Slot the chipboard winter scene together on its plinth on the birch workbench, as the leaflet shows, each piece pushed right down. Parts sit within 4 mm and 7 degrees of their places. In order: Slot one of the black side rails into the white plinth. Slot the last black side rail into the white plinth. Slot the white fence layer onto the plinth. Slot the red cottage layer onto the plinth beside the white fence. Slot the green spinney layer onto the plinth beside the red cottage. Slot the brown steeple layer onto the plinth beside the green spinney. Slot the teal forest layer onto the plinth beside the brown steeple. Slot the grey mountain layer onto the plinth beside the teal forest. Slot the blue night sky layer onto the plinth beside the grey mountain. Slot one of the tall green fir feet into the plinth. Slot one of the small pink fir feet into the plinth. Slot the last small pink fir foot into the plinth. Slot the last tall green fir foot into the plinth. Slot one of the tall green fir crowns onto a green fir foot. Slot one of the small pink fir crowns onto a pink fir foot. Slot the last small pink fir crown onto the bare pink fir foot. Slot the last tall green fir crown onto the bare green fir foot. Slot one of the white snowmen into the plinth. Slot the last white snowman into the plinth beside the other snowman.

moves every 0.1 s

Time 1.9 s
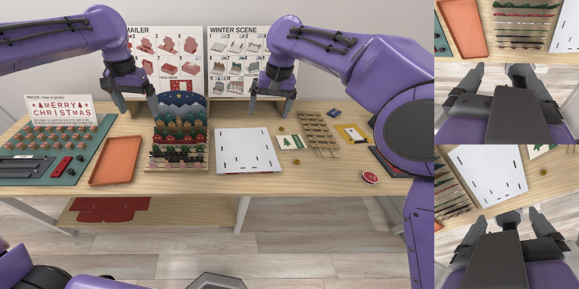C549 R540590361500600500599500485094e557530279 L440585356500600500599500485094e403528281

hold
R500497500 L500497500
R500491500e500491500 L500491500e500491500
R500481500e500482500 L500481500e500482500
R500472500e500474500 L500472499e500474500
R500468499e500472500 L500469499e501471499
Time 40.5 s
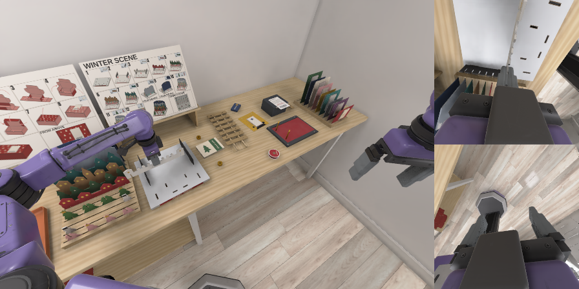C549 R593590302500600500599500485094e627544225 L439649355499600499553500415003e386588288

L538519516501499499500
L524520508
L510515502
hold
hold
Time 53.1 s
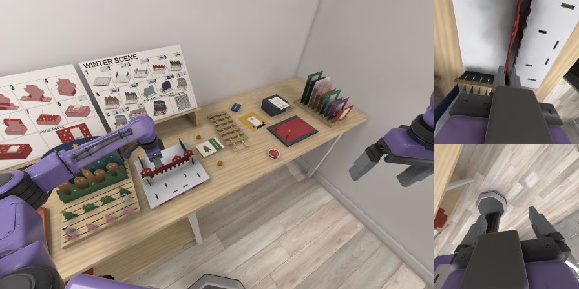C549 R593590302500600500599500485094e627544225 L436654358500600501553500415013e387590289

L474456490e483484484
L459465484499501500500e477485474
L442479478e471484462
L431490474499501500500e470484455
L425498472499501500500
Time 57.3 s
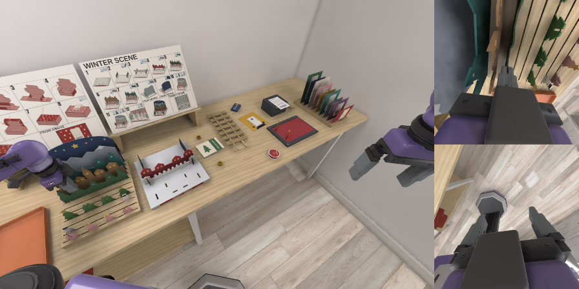C549 R593590302500600500599500485094e627544225 L360656328500600500549500413002e368574249

L500476500
L502460499
L505450499
L517450504
L532458512
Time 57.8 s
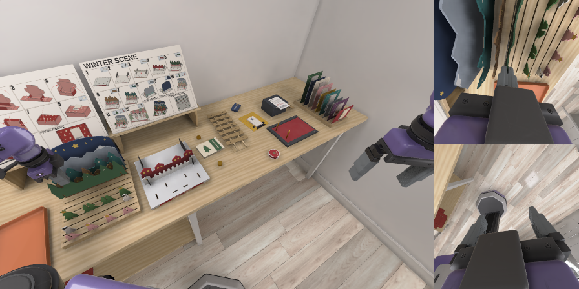C549 R593590302500600500599500485094e627544225 L362641329500600501549501413002e368572245

L550472523499499500500
L562484531
L570493535499498500500
L573497536
L573499536
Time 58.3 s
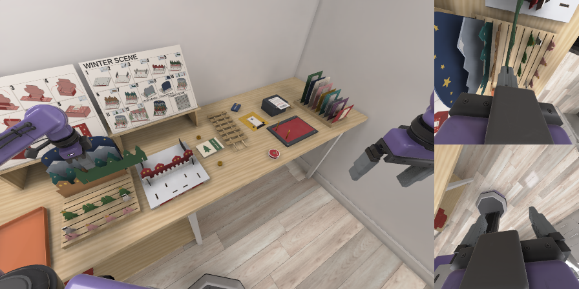C549 R593590302500600500599500485094e627544225 L387633341500600500551500414002e370576259

L573500536501499499500e519519550
L572502535e524519553
L570504533501498499500e528520551
L563508529
L554513523
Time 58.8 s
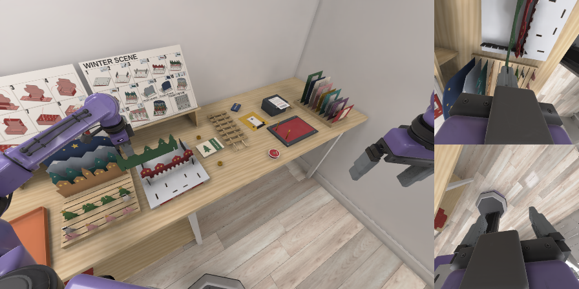C549 R593590302500600500599500485094e627544225 L417634356500600500552500415002e380584281

L539518514
L524520507500500500500
L510515502
L503508500
hold
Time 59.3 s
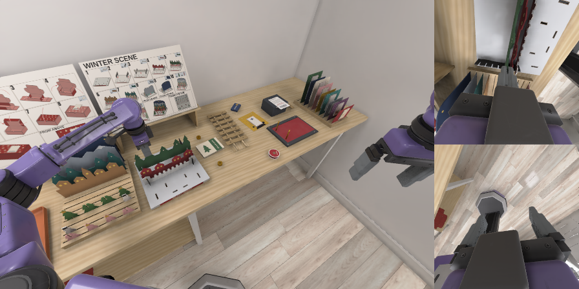C549 R593590302500600500599500485094e627544225 L428640360500600500553500415002e385587288

hold
hold
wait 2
L500500500501499500500
L499501500
L500503500
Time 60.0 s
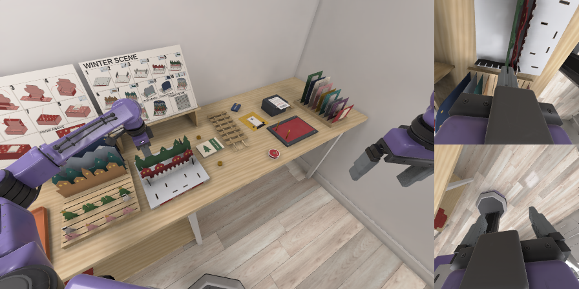C549 R593590302500600500599500485094e627544225 L428641360500600500553500415002e385587288

L500506499
L500512500
L500517500
L500521500
L500522500
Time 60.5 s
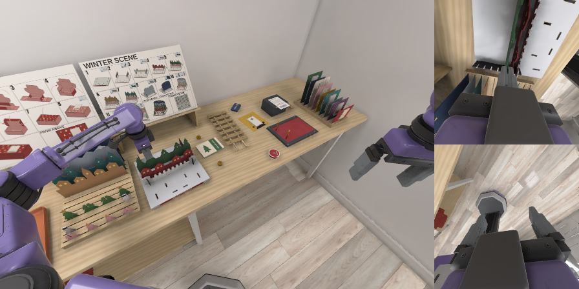C549 R593590302500600500599500485094e627544225 L428646360500600500553500415002e385589287

L500521500
L499519500e502509500
L500513500
hold
hold
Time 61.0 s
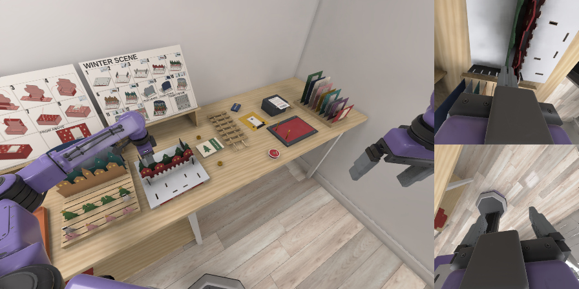C549 R593590302500600500599500485094e627544225 L428653360500600500553500415002e386591287

hold
hold
L500502500500500500511
hold
hold
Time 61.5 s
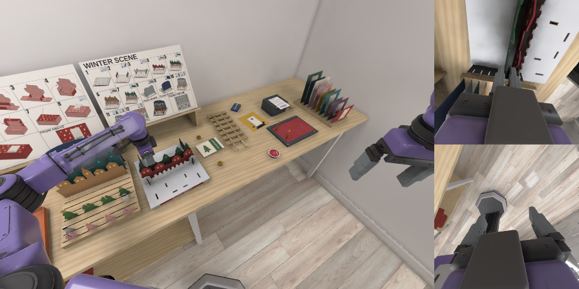C549 R593590302500600500599500485094e627544225 L428653360500600501553501415013e386591287

hold
hold
hold
hold
L500490500
L499479500
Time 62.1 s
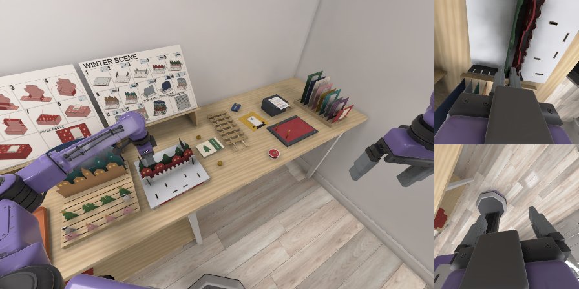C549 R593590302500600500599500485094e627544225 L428652360500600501553501415013e386591287

L496465499
L491457497
L479457493
L465464489499501500500e483486480
L448476484e479489472
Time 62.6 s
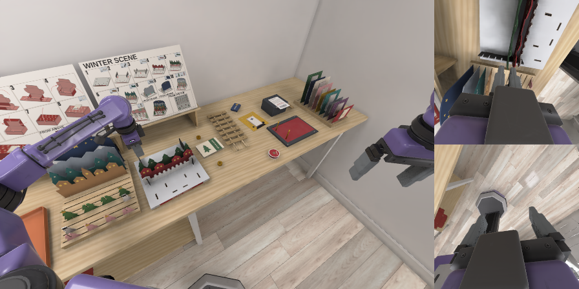C549 R593590302500600500599500485094e627544225 L422637358500600501553501415013e381585284

L438485481499502500500
L431493480
L430498479
L430501479499501500500
L431502479499502500500
